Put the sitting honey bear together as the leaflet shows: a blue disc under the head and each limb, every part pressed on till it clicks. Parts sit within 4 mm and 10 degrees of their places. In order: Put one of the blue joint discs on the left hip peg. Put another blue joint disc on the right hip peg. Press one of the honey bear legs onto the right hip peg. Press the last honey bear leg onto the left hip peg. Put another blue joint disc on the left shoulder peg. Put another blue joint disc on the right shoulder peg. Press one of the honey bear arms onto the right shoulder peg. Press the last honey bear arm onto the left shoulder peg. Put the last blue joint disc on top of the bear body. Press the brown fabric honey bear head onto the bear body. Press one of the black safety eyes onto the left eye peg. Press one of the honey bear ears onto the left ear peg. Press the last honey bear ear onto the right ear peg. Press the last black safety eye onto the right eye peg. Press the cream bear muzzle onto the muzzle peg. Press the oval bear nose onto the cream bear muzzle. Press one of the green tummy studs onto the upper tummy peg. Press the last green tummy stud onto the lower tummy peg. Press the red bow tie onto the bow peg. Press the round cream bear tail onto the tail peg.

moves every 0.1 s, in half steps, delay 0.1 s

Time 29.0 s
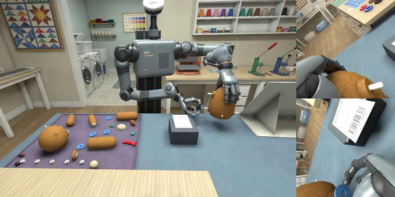C525 R571598423593496463476571434013t517526608i526565610m506545563r486543557e459605498 L592576414500600500498500600096t517509623i529398624m506395625r483402622e638532518

R500496500 Li501531503m499524500r496505500
R501496502 Li501531502m499524500r496505500
R501496502500502497500 Li501531502m499524500r496505500
Li501531502m499524500r496506501
R500498500e506500510 Li501531502m499524500r496506501
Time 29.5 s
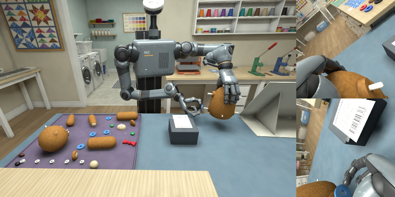C525 R572597423592495462477571433013t517526608i526565610m506545563r486543557e460604500 L592576414500600500498500600096t517509623i529398624m506395625r483402622e638532518

R500498500 Li501531503m499524500r496506501
R503498500499500498500 Li501531503m499524500r496505501
R506498500 Li501531502m499524500r496505501
R504500499 Li501531502m499524500r495505501
R504502499 Li501531502m499524500r495505501
